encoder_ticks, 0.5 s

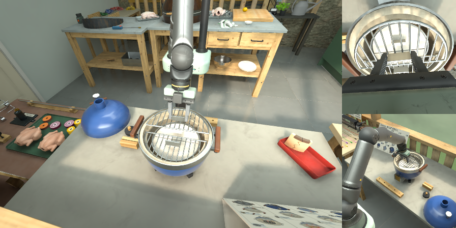R joints -18 42 -7 85 1 39 13, 674 137 213, 26 -1 -97, 1 100 -1, 54. Torso joints 582. Base. Camera 1109 236 644, -70 -21 -68, -25 97 -4
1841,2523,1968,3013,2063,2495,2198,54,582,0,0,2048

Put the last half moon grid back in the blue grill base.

1847,2531,1973,3016,2069,2488,2196,44,582,0,0,2048
